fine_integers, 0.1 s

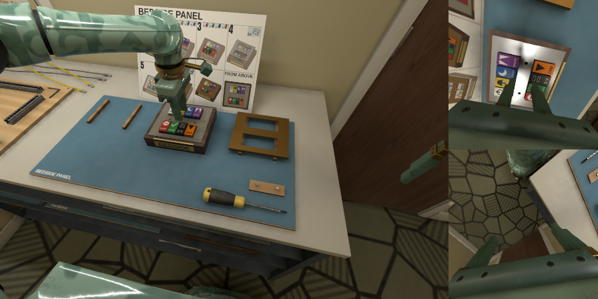R 378 -329 164, 0 1 -100, 40 92 1, 110. L 561 231 90, 0 0 -100, -100 0 0, 33. Base. Head 12 52. Camera 157 16 473, 60 13 -79, 21 -98 0
37784,-32927,16380,-6333,-30760,-150,11000,56135,23097,8999,-22172,22250,53,3304,0,0,0,2078,9076

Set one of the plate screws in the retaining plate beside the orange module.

37770,-32946,16381,-6334,-30764,-153,11000,54432,19760,9847,-19831,24360,58,3604,0,-13,1,2075,9076
